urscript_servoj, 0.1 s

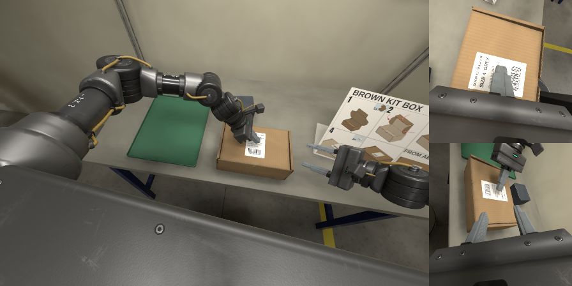R joints 54 75 -84 134 -13 -10 10, 423 -214 224, 45 74 -50, 70 4 71, 50. L joints 75 17 -97 93 -39 -5 72, 506 -60 131, 4 -64 -77, -100 -7 0, 0. Torso joints 879. Base. Head 14 59. Camera 116 15 699, 51 12 -85, 23 -97 0
servoj([0.9422, 1.3025, -1.4732, 2.3424, -0.2207, -0.1821, 0.1804]) # right
rq_move(138) # right
servoj([1.3005, 0.2951, -1.7005, 1.6200, -0.6888, -0.0847, 1.2561]) # left
rq_move(255) # left
set_torso([0.879])
set_base([0.000, 0.000, 0.0000])
set_head([0.2371, 1.0223])

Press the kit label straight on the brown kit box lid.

servoj([0.9400, 1.3015, -1.4740, 2.3369, -0.2176, -0.1781, 0.1778]) # right
servoj([1.2693, 0.2883, -1.7120, 1.5987, -0.6680, -0.0941, 1.2276]) # left
set_head([0.2346, 1.0222])
